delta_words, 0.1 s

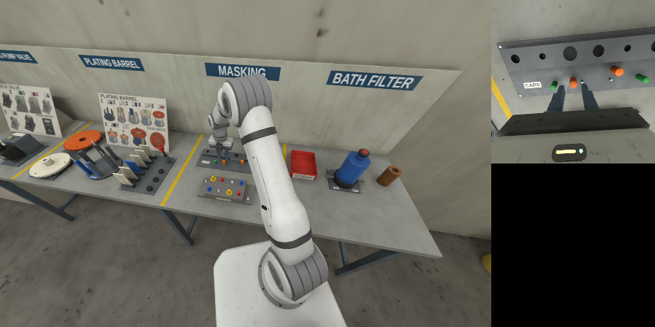R -120 626 613, 0 100 -1, 98 0 -18, 32. Camera 694, 0 74 67, 100 0 0

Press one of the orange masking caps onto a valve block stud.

R down 8 near 1
